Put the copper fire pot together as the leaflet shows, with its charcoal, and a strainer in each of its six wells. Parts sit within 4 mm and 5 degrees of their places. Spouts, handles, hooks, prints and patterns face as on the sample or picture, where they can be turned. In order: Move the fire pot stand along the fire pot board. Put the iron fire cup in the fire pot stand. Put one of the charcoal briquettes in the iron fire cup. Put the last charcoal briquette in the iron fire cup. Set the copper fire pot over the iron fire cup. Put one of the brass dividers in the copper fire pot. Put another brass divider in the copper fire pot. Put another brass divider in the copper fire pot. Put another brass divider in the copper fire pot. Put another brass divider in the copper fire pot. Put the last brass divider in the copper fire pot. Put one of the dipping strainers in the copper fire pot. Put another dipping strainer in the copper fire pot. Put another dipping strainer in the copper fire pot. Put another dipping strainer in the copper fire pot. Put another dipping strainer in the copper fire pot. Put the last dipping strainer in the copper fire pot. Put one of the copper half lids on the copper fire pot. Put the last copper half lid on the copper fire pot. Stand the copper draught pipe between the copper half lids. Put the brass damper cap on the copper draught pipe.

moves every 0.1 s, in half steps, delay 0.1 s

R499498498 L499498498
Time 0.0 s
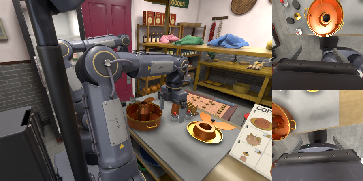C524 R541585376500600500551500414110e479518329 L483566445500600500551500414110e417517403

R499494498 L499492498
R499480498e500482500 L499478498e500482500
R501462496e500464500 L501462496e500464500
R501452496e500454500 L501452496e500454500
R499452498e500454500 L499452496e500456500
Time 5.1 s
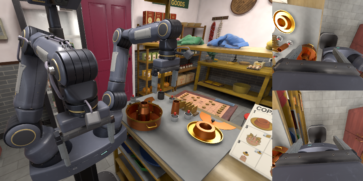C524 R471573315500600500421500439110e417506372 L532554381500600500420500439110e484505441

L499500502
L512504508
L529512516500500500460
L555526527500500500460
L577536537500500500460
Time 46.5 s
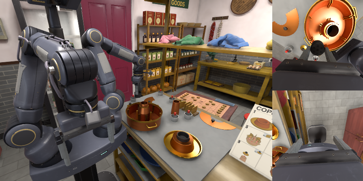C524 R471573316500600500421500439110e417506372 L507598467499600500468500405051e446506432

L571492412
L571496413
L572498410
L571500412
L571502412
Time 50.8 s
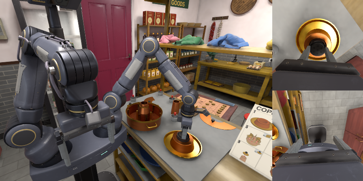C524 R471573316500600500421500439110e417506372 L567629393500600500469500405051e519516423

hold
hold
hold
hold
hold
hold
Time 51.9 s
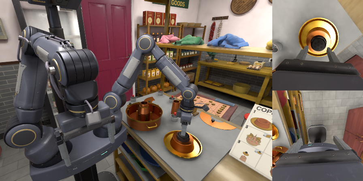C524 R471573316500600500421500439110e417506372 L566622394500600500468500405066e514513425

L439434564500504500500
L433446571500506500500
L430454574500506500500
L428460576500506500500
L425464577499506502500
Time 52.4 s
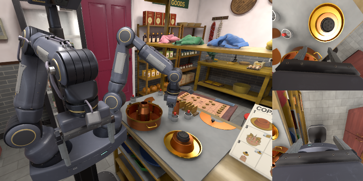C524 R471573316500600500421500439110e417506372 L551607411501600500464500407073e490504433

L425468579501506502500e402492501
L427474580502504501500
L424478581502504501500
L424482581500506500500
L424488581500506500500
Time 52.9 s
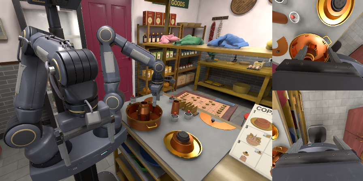C524 R471573316500600500421500439110e417506372 L531599433501600500459500409073e464503434

L424496581502506501500
L433514571501504502500
L450530555501504502500
L473538530
L489536511
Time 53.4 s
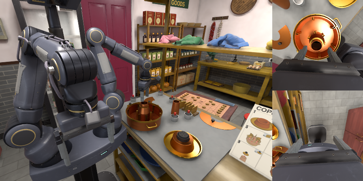C524 R471573316500600500421500439110e417506372 L515602450500600499455500411073e449505433

L498526501
L500516500
hold
hold
hold
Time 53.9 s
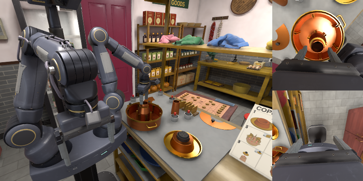C524 R471573316500600500421500439110e417506372 L515607451500600500455500411073e453504433

hold
hold
hold
L499498498
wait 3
L500514500
L501528498500502500500
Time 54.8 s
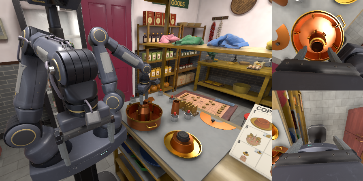C524 R471573316500600500421500439110e417506372 L515607451500600500455500411073e452504433

L501534498
L498528499
L498516499
hold
hold
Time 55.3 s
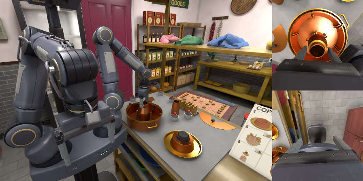C524 R471573316500600500421500439110e417506372 L515614451500600500454500411073e459503434

L498498499500500500462
hold
hold
hold
hold
hold
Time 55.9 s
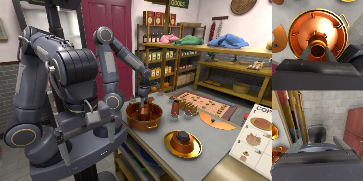C524 R471573316500600500421500439110e417506372 L515614451500600500454500411052e459503434

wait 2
L496488499
L499474498
L507450489501498498500
L518432480501496498500
L532416465501494498500
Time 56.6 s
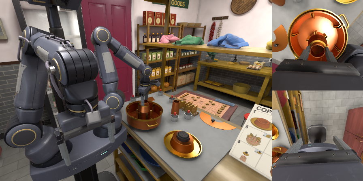C524 R471573316500600500421500439110e417506372 L516608449499600500455500411052e456504434

L545418450501492498500
L555432440499490496500
L557444435499490498500
L560450431499490498500
L560454429501490498500
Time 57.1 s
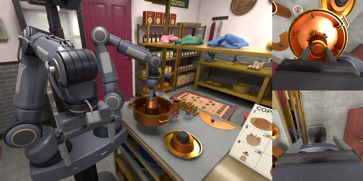C524 R471573316500600500421500439110e417506372 L529592435499600500463500407052e456504434

L560460429501490498500
L562464430501492498500
L563466428499492498500
L563468428499492498500
L563472426498490499500
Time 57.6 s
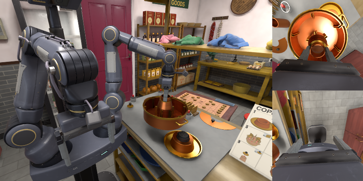C524 R471573316500600500421500439110e417506372 L545585417500600500472500404052e471502435

L566476425500490500500
L564482424499490498500
L560488429499490498500
L552500439499492498500
L540514453500494500500
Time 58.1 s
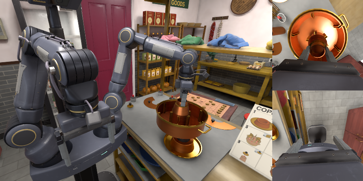C524 R471573316500600500421500439110e417506372 L562582398500600500482500402052e492505433

L522522473
L506524491
L495516503
L495506503500500500500
hold
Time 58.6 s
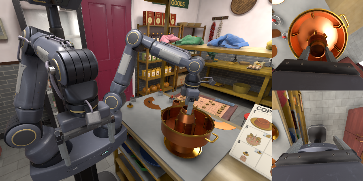C524 R471573316500600500421500439110e417506372 L567590393500600500483500401052e501507430

L498492501
L496490501
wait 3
L496488501
L494488500
hold
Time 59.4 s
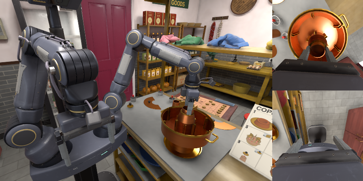C524 R471573316500600500421500439110e417506372 L567590393500600500483500401052e502507430

L496490501
hold
hold
L496498501
L496508501
L496518501
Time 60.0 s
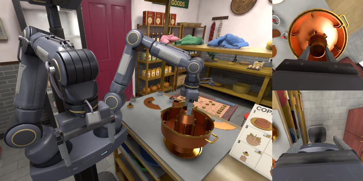C524 R471573316500600500421500439110e417506372 L567591393500600500483500401052e501507430

L498520501
L498520501
L496520501
L496518501
L496516501
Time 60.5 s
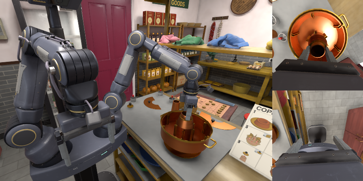C524 R471573316500600500421500439110e417506372 L567599393500600500483500401052e504508430

L498508501
L496502499
hold
hold
hold
L498490501
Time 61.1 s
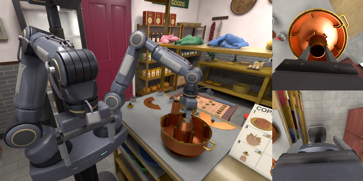C524 R471573316500600500421500439110e417506372 L567602393500600500483500401052e506509429

hold
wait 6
L496498501500500500518
hold
hold
hold
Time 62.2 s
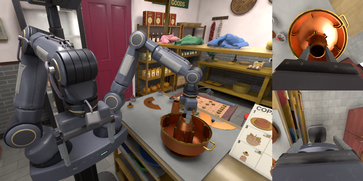C524 R471573316500600500421500439110e417506372 L567602393500600500483500401052e506509429

hold
hold
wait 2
L496482501
L497464503
L503440521500496500500
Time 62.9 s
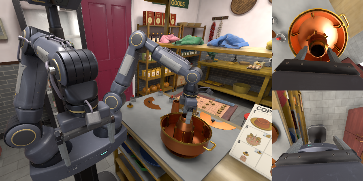C524 R471573316500600500421500439110e417506372 L567601394500600500484500401070e505509429

L509432544500492500460
L517462575500488500460
L524504596500486500460
L527532609500484500500
L527536609501482498500
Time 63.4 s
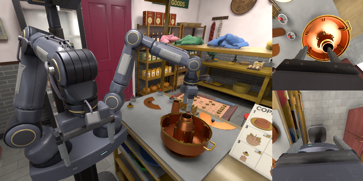C524 R471573316500600500421500439110e417506372 L570592407500600499491499400069e500507431

L524532610502482499460
L524526610502484501500
L525522608500484500500
L526524613501484498500
L526532611501484498500
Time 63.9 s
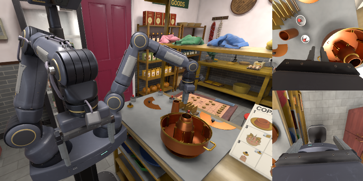C524 R471573316500600500421500439110e417506372 L578600435500600500506500400015e506510433

L525536606500484500500
L528540605500484500500
L530540605502484499500
L532536604502484499500
L533528606501484498500e550560545
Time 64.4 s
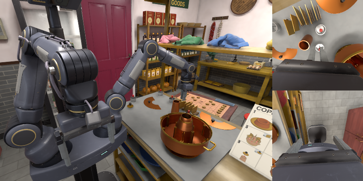C524 R471573316500600500421500439110e417506371 L585609460500600499519499402015e519519438

L537522607500482500500e551570551
L540520606500482500500
L537534587501486498500
L529550568501488498500
L515552535
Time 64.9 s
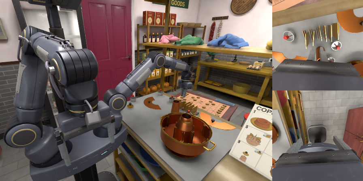C524 R471573316500600500421500439110e417506371 L596617489499600499534500406015e531537450

L505544514
L498528499
L498514499
L498504499
hold
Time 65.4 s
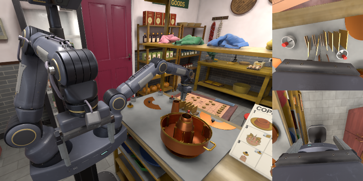C524 R471573316500600500421500439110e417506371 L598627494500600500537500407015e535545453

hold
hold
L496502499500502500500
L496508499500506500500
L496522499500508500500
L496532499500506500500
